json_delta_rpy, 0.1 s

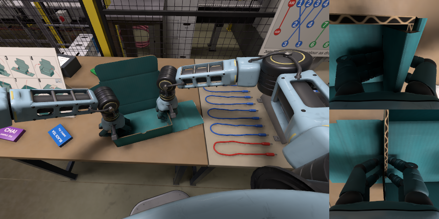R 465 -129 21, -1 1 -100, 0 100 1, 0, tips 18 -6 131, 19 8 130, -19 6 131, -19 -8 131. L 452 101 0, 1 10 -99, 0 99 10, 5, tips 19 15 107, 19 -7 105, -19 -7 104, -19 15 107. Base. Camera 124 -21 567, 56 -16 -81, -28 -96 0

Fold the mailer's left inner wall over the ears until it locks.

{"right": {"position": {"x": -0.7, "y": 1.1, "z": 0.4}}, "left": {"grip": 0.00, "middle": {"middle_x": 0.0, "middle_y": 0.3, "middle_z": -1.0}}}
